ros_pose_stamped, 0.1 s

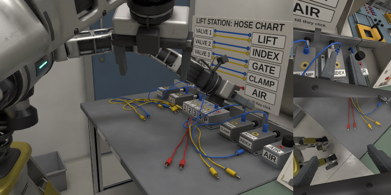R 358 -206 318, 10 51 -85, 96 -28 -5, 100. L 685 37 144, 86 -7 -51, 4 -98 21, 23. Base. Camera 287 -673 431, 12 94 -33, 99 -12 0
right_pose: {position: {x: 0.3579, y: -0.2057, z: 0.3183}, orientation: {x: -0.774, y: -0.572, z: -0.201, w: 0.183}}
right_gripper: {position: 0.1000}
left_pose: {position: {x: 0.6850, y: 0.0369, z: 0.1439}, orientation: {x: 0.866, y: 0.069, z: 0.488, w: 0.080}}
left_gripper: {position: 0.0231}
base: {forward: 0.0000, left: 0.0000, turn_left: 0.000}

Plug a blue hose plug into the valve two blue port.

right_pose: {position: {x: 0.3579, y: -0.2057, z: 0.3184}, orientation: {x: -0.774, y: -0.572, z: -0.201, w: 0.183}}
left_pose: {position: {x: 0.6804, y: 0.0299, z: 0.1434}, orientation: {x: 0.846, y: 0.243, z: 0.452, w: 0.145}}
left_gripper: {position: 0.0301}
